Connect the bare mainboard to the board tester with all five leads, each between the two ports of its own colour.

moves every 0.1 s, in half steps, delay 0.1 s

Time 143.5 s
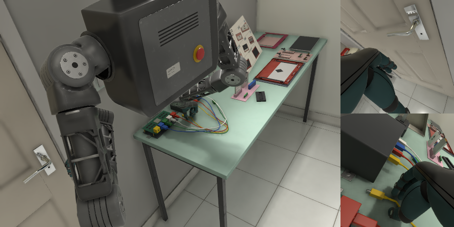C536 R490733565495600505566500575024t515527624i524567625m506566626r490540566e541638501 L392679431500600500597500523096t515512623i521394624m504394625r487393622e436635348

R486506510
R493504507
hold
hold
hold
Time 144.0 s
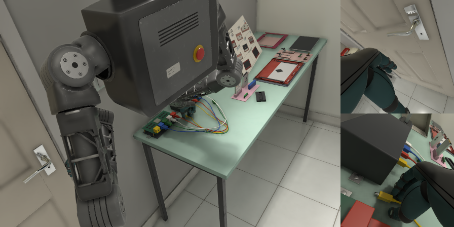C536 R487734567495600505566500575024t515527624i524567625m506566626r490540566e538639502 L392679431500600500597500523096t515512623i521394624m504394625r487393622e436635348

R495500503500502500500
R491500509500506500500
R486498512500508500500
R484498512500506500500
R486500510500506500500
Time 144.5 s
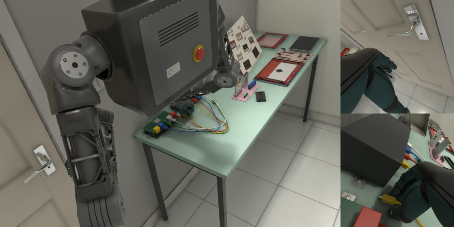C536 R485734569495600505569500572024t515527624i524567625m506566626r490540566e535640502 L392679431500600500597500523096t515512623i521394624m504394625r487393622e436635348

R488500510500506500500
hold
R498500502
hold
hold
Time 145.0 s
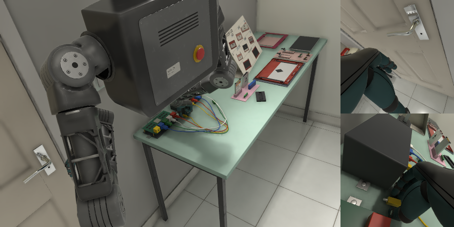C536 R483734570495600505571500570024t515527624i524567625m506566626r490540566e531640503 L392679431500600500597500523096t515512623i521394624m504394625r487393622e436635348

R500502502t500504500i500495500m500495500
R500504502
Rt500504500i500494500m500494500
Rt500504500i500494500m500495500
Ri500494500m500495500
Rt500504500i500494500m500495500
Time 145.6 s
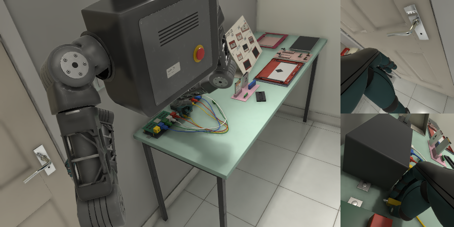C536 R483734571495600505571500570012t515532624i524559626m506559625r490540566e531640504 L392679431500600500597500523096t515512623i521394624m504394625r487393622e436635348

Rt500499500i500494500m500501500
Rt500502499i499498499m500499499
Rt501508498i499497498m500497498r500501499
Rt501514497i499496498m500494498r500500497
R507494493t501514496i499495498m500493498
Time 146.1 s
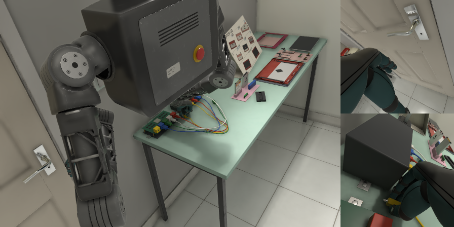C536 R483734571495600505571500570009t515533624i524556625m506558625r490540566e531640504 L392679431500600500597500523096t515512623i521394624m504394625r487393622e436635348

R514482490i498493498r500500497
R516458488i498492497m499492497r500500497
R512438488r500500497e549484495
R492434473500498500500t501513496m499493497r500500497
R469444451
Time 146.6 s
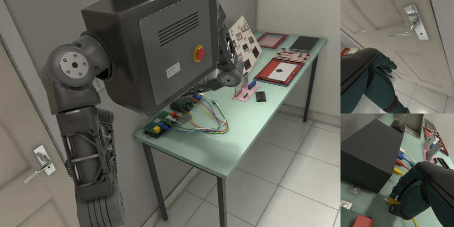C536 R485724567495600505571500570008t515533624i524555625m506557625r490540561e539638502 L392679431500600500597500523096t515512623i521394624m504394625r487393622e436635348

R448468430500498498500i499494498r500501497
R435490418502496498500
R432500411e466518469
R432500411500498500500r500501499e464518470
R432500413500496498500e458518468
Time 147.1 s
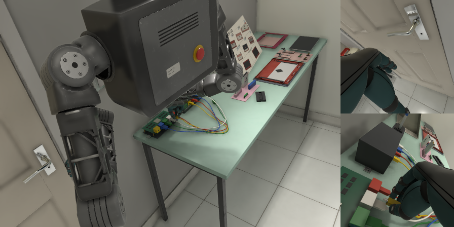C536 R470718547496600506569498572008t515533624i524555626m506557626r490541557e537641495 L392679431500600500597500523096t515512623i521394624m504394625r487393622e437635348

R434504413e455516465
R442514425500498500500r500501499e456512469
R454522445500498500500
R472530472500498500500
R487530492e482502510
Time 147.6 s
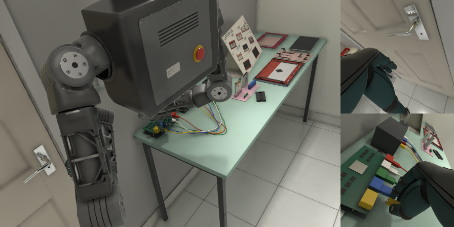C536 R455722528496600507567497574008t515533624i524555626m506557626r490543556e525645486 L392679431500600500597500523096t515512623i521394624m504394625r487393622e436635348

R498518502e494500515
hold
hold
hold
R497502508
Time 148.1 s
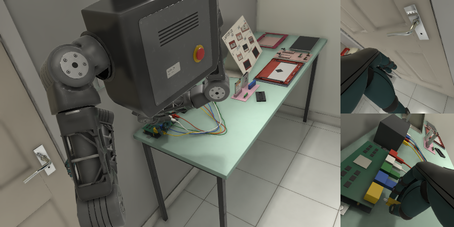C536 R455725528496600507567498574008t515533624i524555626m506557626r490543556e523645488 L392679431500600500597500523096t515512623i521394624m504394625r487393622e436635348

R492504511500500502500
R490502511
R493500505
R496498501
R496496499
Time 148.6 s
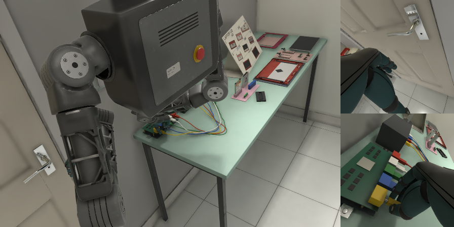C536 R453725530495600507567498574008t515533624i524555626m506557626r490543556e521645489 L392679431500600500597500523096t515512623i521394624m504394625r487393622e436635348

R496496501e499500510
R493500503e498500516
R493500505e495498518
R493500505e496498516
R493498505502502502500e497498510
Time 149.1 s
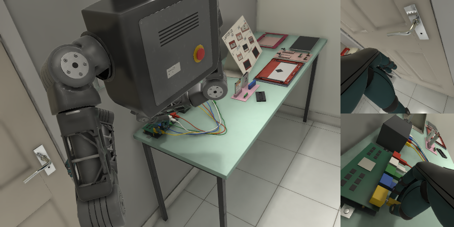C536 R452725530496600507567498574008t514533624i524555626m506557626r490543556e521645491 L392679431500600500597500523096t515512623i521394624m504394625r487393622e436635348

R493498503e497500504
hold
hold
R489498504t503517494i498492497m500492496
R485498508500502502500t505526489i497487494m499487493r500500501
R478498511502504502500t506531486i496484493m499485492
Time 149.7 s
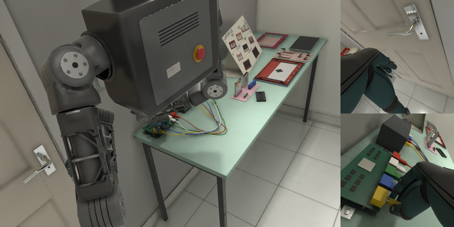C536 R452725530495600507568498573007t514534624i524555626m506557626r490543556e520645492 L392679431500600500597500523096t515512623i521394624m504394625r487393622e436635348

R474496510502506502500t505531486m499485492r499500500
R470496512501504504500t506531486r500500499
R470496512503504505500
R463494515503504507500
R459494516503504507500t506530487
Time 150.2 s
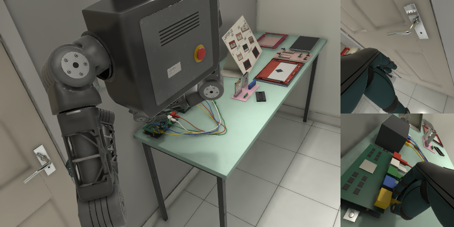C536 R450725531496600508571497570006t513535624i523556626m507557625r490543556e516645492 L393679431500600500597500523096t515512623i521394624m504394625r487393622e436634348

hold
hold
R474496510499492506500
R489498506499488504500
R500498502499488504500
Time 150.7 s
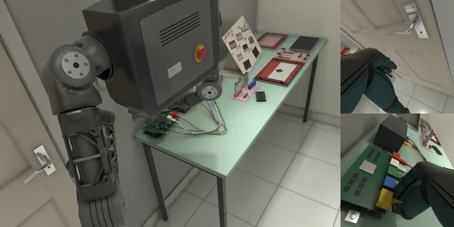C536 R450725531496600508572497569006t511536623i523556626m507558626r490543556e515645492 L393679431500600500597500523096t515512623i521394624m504394625r487393622e436635348

R506500499498490502500
R506500499498492500500
Rt505530486
hold
R504500499
